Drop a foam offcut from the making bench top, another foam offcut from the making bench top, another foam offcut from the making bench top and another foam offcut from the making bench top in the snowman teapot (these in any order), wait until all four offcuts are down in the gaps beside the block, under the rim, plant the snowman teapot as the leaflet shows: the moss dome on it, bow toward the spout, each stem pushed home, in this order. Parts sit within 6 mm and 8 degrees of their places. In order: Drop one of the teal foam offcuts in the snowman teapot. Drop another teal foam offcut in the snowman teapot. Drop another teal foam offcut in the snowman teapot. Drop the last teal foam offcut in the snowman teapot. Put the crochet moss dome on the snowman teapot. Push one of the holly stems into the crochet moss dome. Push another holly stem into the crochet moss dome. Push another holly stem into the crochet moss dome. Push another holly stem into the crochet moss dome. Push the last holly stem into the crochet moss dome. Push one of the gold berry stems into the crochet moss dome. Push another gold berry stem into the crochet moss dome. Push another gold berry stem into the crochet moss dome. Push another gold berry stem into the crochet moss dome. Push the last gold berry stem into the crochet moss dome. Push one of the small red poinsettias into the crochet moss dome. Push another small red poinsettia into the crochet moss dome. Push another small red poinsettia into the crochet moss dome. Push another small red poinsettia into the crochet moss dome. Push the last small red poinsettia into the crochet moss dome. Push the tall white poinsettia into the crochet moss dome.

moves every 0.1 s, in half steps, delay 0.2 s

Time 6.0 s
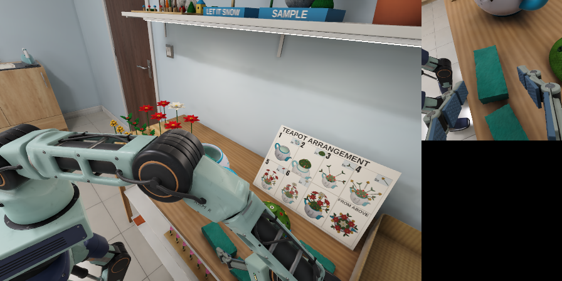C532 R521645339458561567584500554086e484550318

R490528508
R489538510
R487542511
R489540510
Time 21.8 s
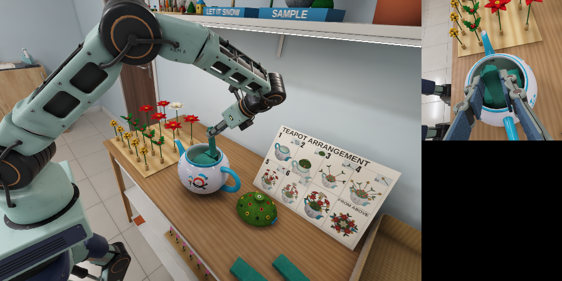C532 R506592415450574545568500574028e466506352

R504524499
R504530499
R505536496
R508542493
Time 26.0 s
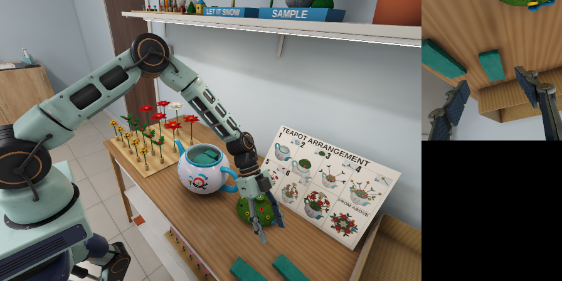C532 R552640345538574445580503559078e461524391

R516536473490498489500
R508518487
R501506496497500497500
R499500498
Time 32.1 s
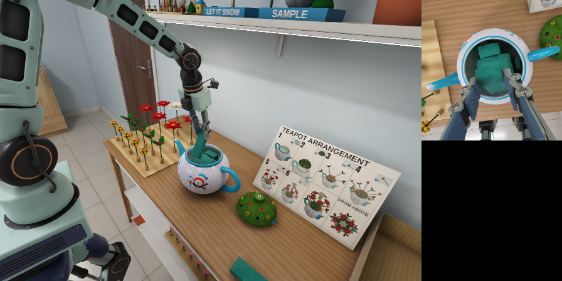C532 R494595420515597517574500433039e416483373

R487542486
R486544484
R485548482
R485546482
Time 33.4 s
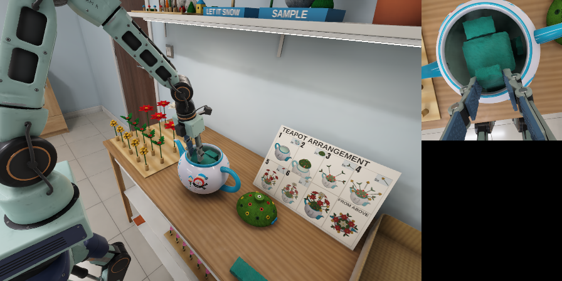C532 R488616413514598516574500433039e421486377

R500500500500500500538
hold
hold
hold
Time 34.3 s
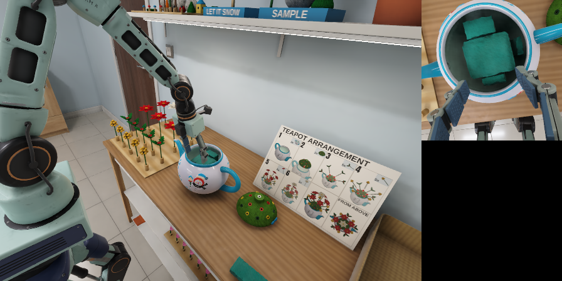C532 R488615413514598516574500433080e421485376

R514464461494530500500
R523482437493546498500
R538506413492562496500
R548526394491570493500
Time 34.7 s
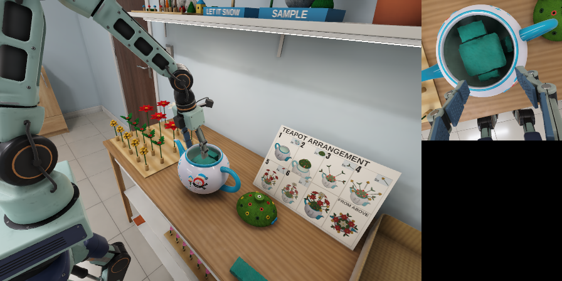C532 R490607408516598511565498424080e416483374

R554542380490572491500
R554548380494568487500e533534552
R555554377495564485500e545540550
R554558382497560484500e559544541
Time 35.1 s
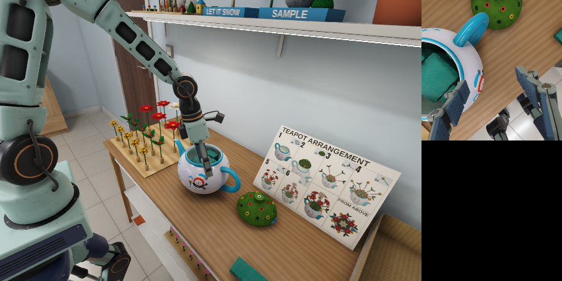C532 R499611387522597496521491403080e417486379

R555564384498558482500e574548531
R552570389500554481500e585552519
R551576396500548481500e594554501
R549582403500544481500
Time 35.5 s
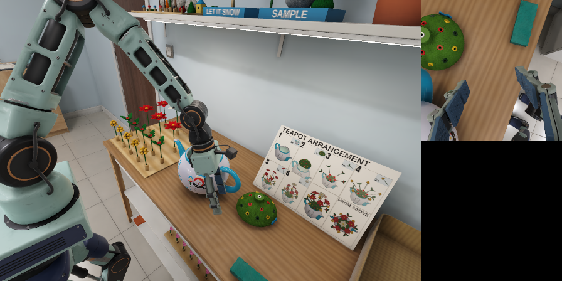C532 R511624360528594482472490404080e431495388

R543580415500538483500
R534570433501530485500
R525552455502520489500
R517534475502510493500
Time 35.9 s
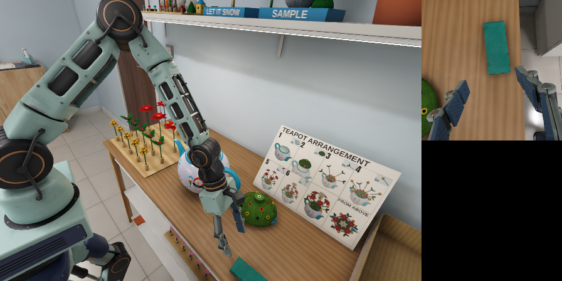C532 R521641339532590471441495420080e452508386

R507518489501504496500
hold
hold
hold
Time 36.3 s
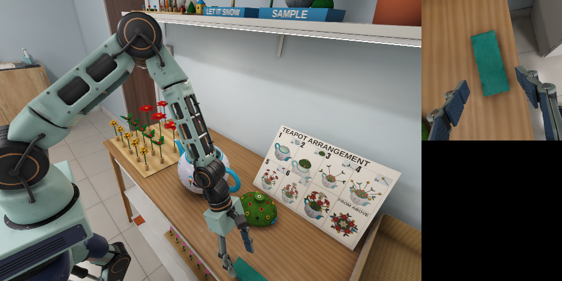C532 R525649332534588468432500426080e461513380

R502506499
R502512499
R501522497
R501528497
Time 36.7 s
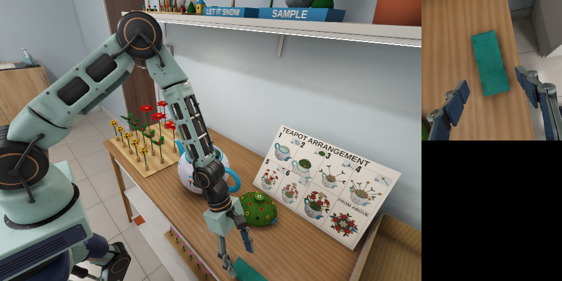C532 R525650332535588468433500426080e461513379

R501532497
R501532496
R501524497
R501514497
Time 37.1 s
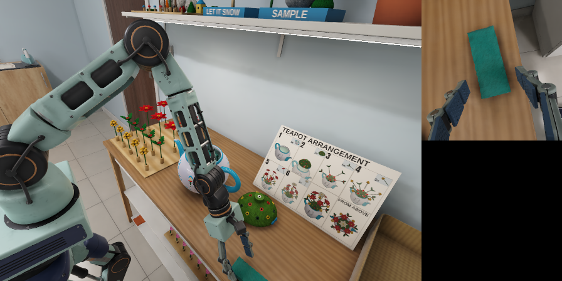C532 R525655331535588468433500426080e465517377

R500506500
hold
hold
R500500500500500500460
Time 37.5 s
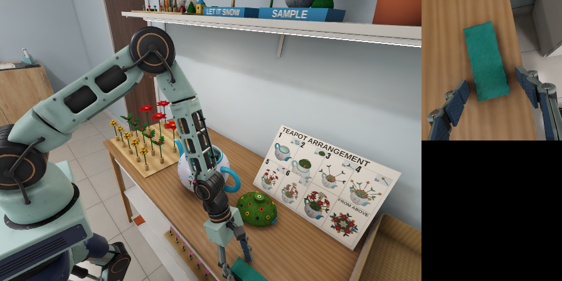C532 R525659331535588468433500426080e468519375

hold
hold
hold
hold
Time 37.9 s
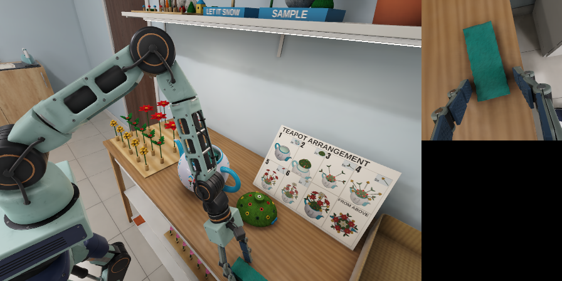C532 R525659331535588468433500426066e468519375

hold
R500498500
R500490500
R501478502500498500500
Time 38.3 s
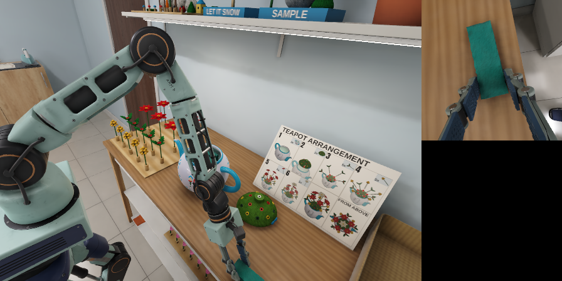C532 R525659331535588468433500426042e468519375

R498458507495490504500
R494440515490480508500
R491420529482464510500
R488410538476452515500
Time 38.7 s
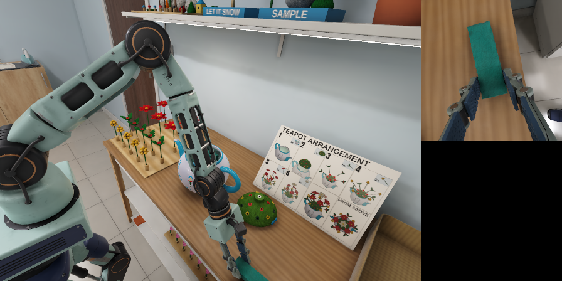C532 R525654331535588468435498424041e465516377

R483406555471440521500
R481406566467434522500
R476408576464430523500
R472414584464430523500
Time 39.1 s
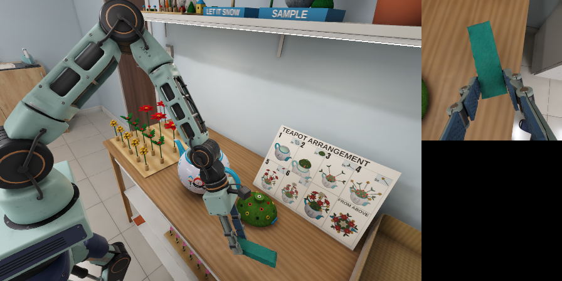C532 R522635340536587467467479408041e447507390

R471416593462430526500
R469422593462432526500
R469428600462432524500e413484511
R466434605462430524500e423484503
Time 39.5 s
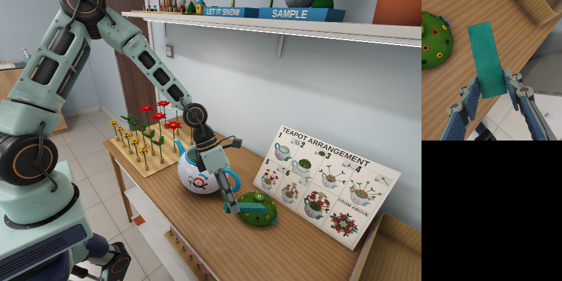C532 R517615358539585465522455414041e423500398

R466440605462432526500e439486494
R466448603462432526500e456486488
R465452605460430526500e466488488
R464460604460432526500e480492492
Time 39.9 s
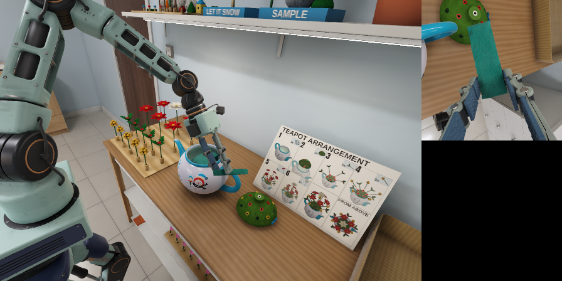C532 R510601380541583463568445452041e406496398

R467470600461434528500e490498497
R467478594461434528500e498504505
R467488588461436528500e503508509
R469496583461436528500e507512514
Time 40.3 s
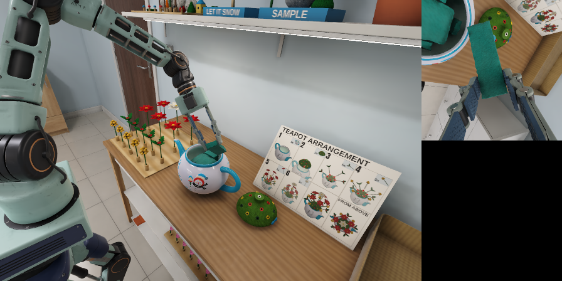C532 R502591402544581461589456510041e401494396

R476504565467444526500e510514516
R480508553470452523500
R486508534478464516500
R492508520487478511500
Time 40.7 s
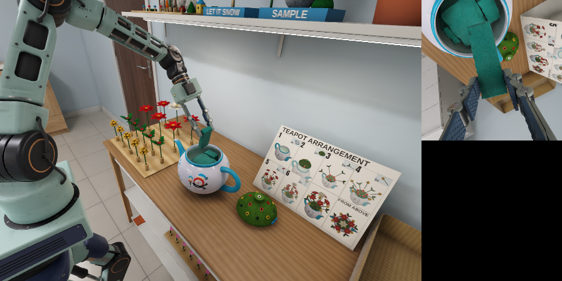C532 R496590420545579459579485559041e402496399

R496504508496490506500
hold
R500500500
hold
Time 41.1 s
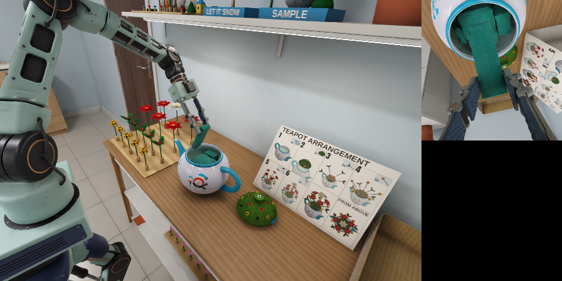C532 R494591425546579458567500574041e404498401

R500500500500500500500
R500502500
R500506500497500499500
R500512500497500497500
R499516503
R495522504499500498500
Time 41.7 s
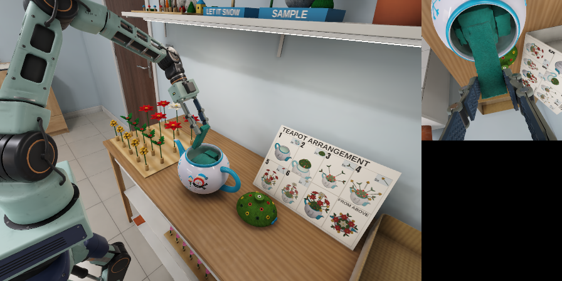C532 R494592425546578458567500574041e404498401

R492530507499498498500
R489538512497498499500
R487544513
R486552513
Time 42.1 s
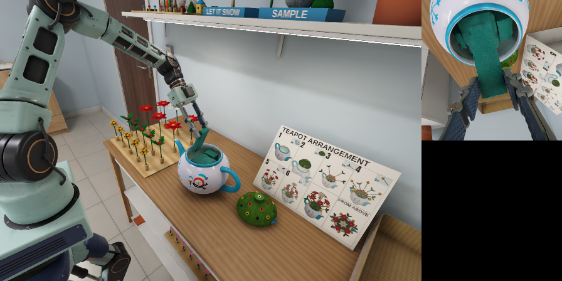C532 R493597426548577458567500575041e403501404

R484554514
R484550514502500499500
R485544512e491526522
R488534508
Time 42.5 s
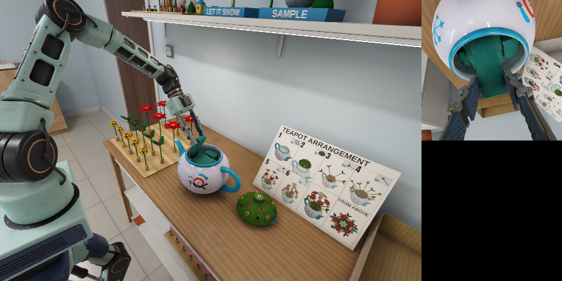C532 R490608429548576457567501575041e402507409

R494522506
R497510503
hold
hold
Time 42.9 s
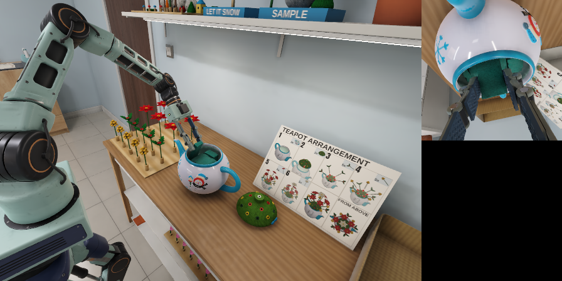C532 R488615431548576457567500575041e401511413

R500500500500500500523
hold
hold
hold
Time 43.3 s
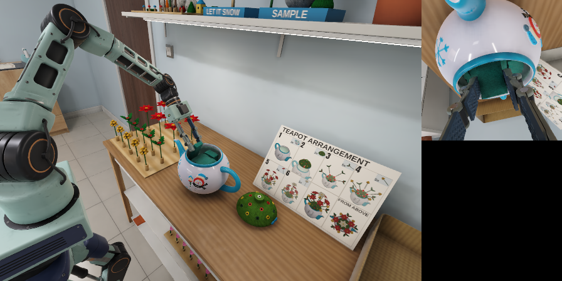C532 R488616431548577457567500575043e401511413

hold
hold
R500494500
R499484503
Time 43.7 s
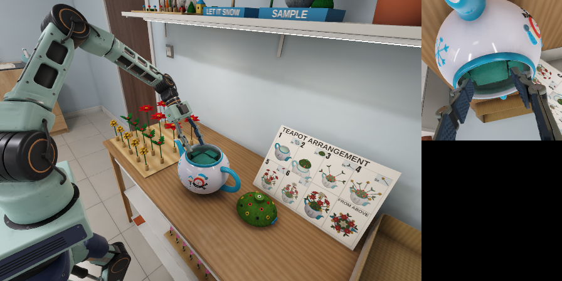C532 R488616431548577457567500575064e401511413

R497472503503502501500
R498460501506506500500
R512458492513514502500
R531460479523522505500
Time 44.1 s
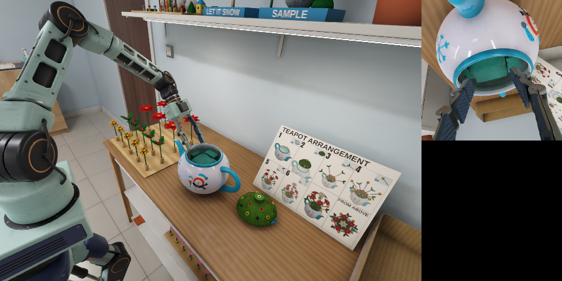C532 R487612432548577458567499574064e401509412

R555472462532532506500
R575488447539540508500
R592500436539546510500
R601510431536544511500e590494467
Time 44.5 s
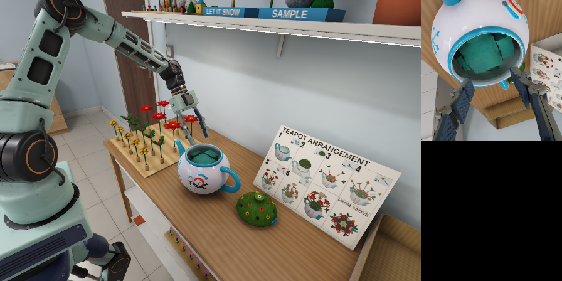C532 R493604427539584464578490562064e407501404

R602518429534542512500e595506469
R599522430529538511500
R599528430525536510500
R597538432523536511500
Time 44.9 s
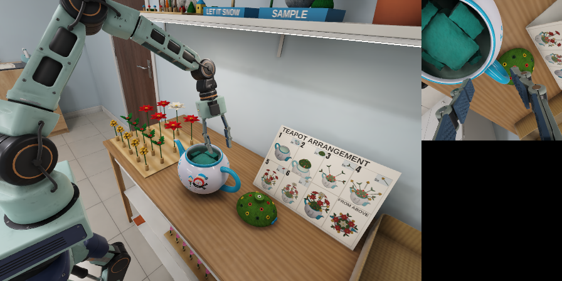C532 R514606412522595478595484528064e427500396

R593550434521534512500
R588560438517532513500
R578566445515528512500
R563566457511522509500
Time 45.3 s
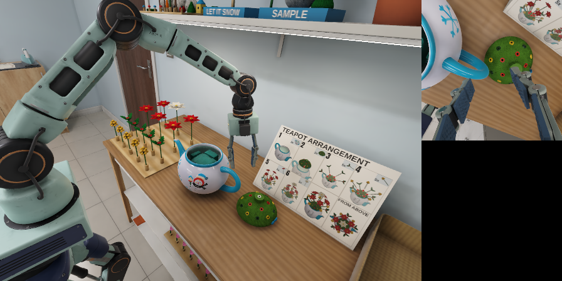C532 R535614397509599491600491498064e450508388

R546556467508516504500
R529542479505510502500e531542487
R514524491
R505510496502502499500
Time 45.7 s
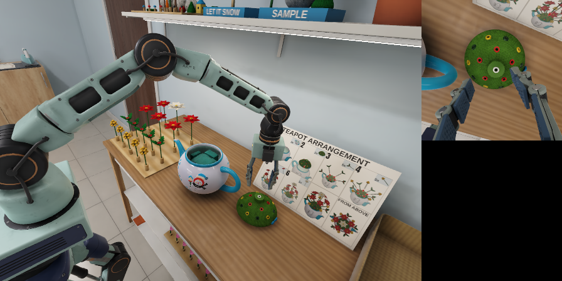C532 R549628386500600498598500480064e469524380

hold
hold
hold
hold
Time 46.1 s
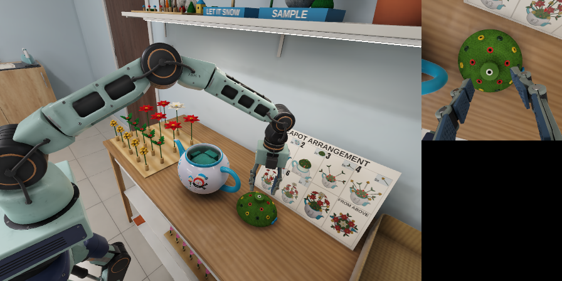C532 R551631385500600500597500477064e471527379

R501506502500500500496
R499516503
R498530501
R498538501
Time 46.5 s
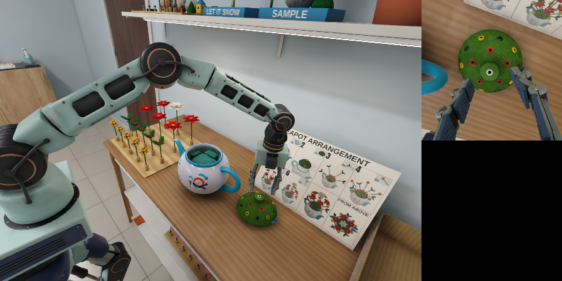C532 R551632385500600500597500477062e471527379

R497542503
R497540503
R498532501
R500520500499498498500
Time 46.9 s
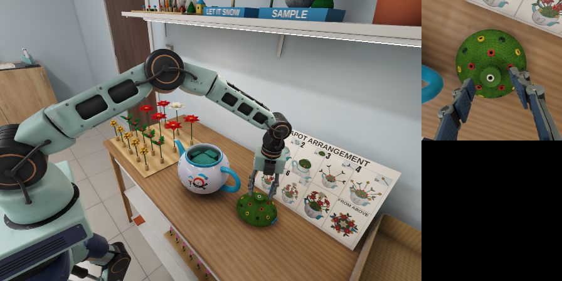C532 R551639386500600500597501478060e472531380

hold
R498502501500500500500
hold
hold
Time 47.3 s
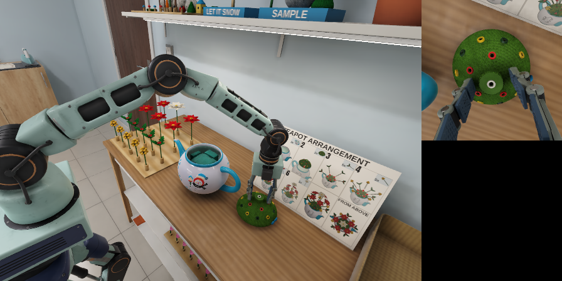C532 R551644386500600500598500478060e473533380

R500500500500500500460
R500500500500500500460
R500500500500500500460
R500500500500500500460
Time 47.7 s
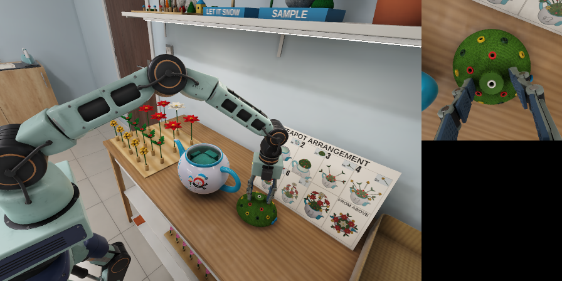C532 R550644386500600500598500478056e473533380

R500500500500500500462
hold
R500498500
R500490500
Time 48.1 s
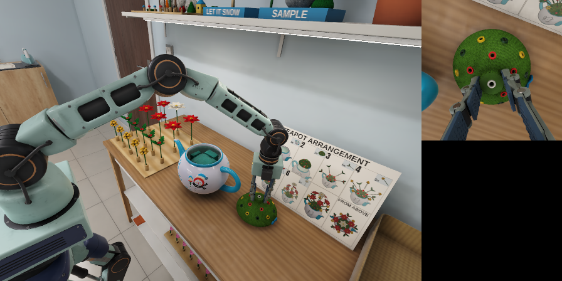C532 R550644386500600500598500478035e473533380

R500476500500502500500
R503460501499510498500
R506446500501522497500
R511438501501540496500
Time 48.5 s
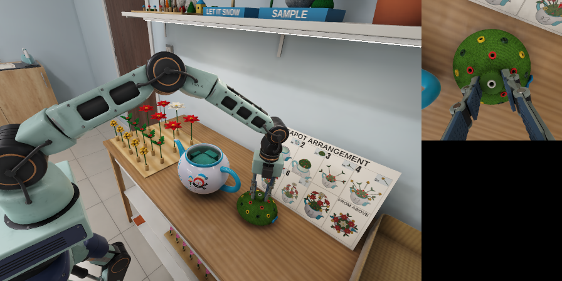C532 R550641386500600500597500476035e472531380

R515436499502558493500e478476516
R517440500503572490500
R517442500505580490500
R511444502506586492500
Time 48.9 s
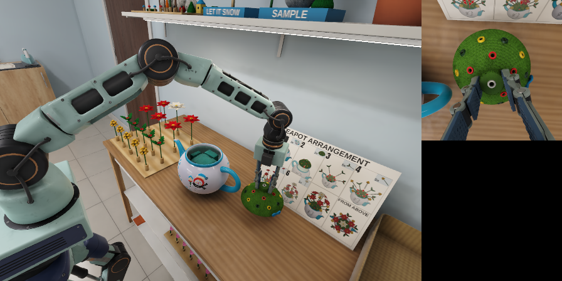C532 R553628386505600500583496444035e469526382

R504444505508588493500
R496444508509586495500
R488442508510588499500e471486525
R476446515509588501500
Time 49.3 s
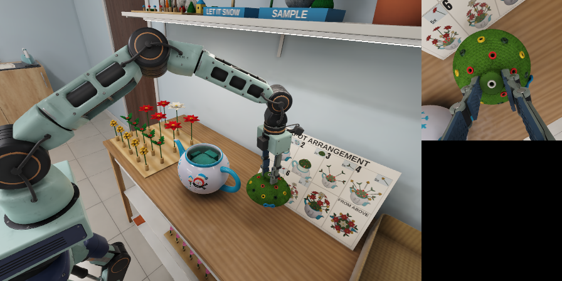C532 R555615386512599499531496405035e463521386

R463452521510586503500
R452456525508584504500
R440460529506584506500
R432464536507588508500e449486535
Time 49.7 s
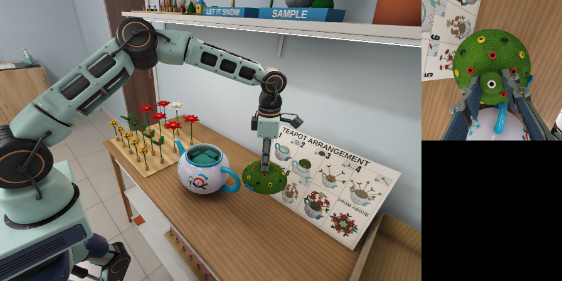C532 R549604390511599499466503406035e456517391

R427470540507590508500e447490535
R426476543505586509500e446490534
R424480543505584509500e445490532
R432484541505576507500e448494528
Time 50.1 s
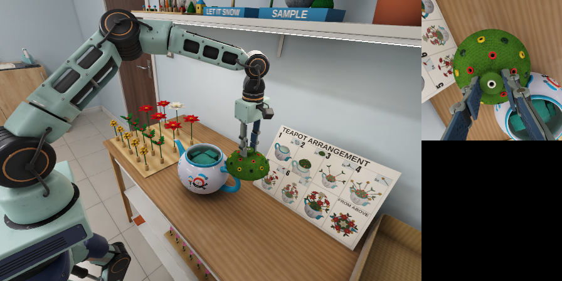C532 R534597398506600499415504448035e444513398

R442488535502566506500
R459492527502548506500
R474496515501528504500
R489498506501514502500
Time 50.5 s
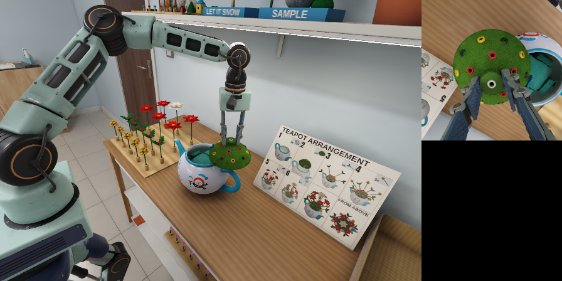C532 R520593407501600500400501500035e433511405

R497498503
hold
hold
R491500505
